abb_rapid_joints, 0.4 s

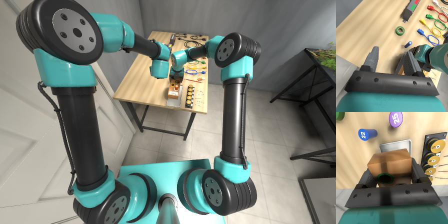R joints -3 52 78 151 -46 35, 727 -123 884, 16 0 -99, -24 -97 -4, 75. L joints -27 39 98 84 -38 105, 668 12 1016, 79 9 -60, 12 -99 1, 60. Camera 40 -6 1488, 54 -4 -84, -8 -100 0
T_ROB_R: MoveAbsJ [-3.4,51.6,77.8,151.1,-45.9,35.4], vmax, fine, tool0;
T_ROB_R: g_MoveTo 75.0;
T_ROB_L: MoveAbsJ [-26.7,39.5,98.5,83.7,-38.3,105.0], vmax, fine, tool0;
T_ROB_L: g_MoveTo 60.4;

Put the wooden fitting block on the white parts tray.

T_ROB_R: MoveAbsJ [-2.2,54.6,77.7,150.1,-47.0,35.8], vmax, fine, tool0;
T_ROB_R: g_MoveTo 65.0;
T_ROB_L: MoveAbsJ [-26.8,39.5,98.4,83.7,-38.3,105.0], vmax, fine, tool0;
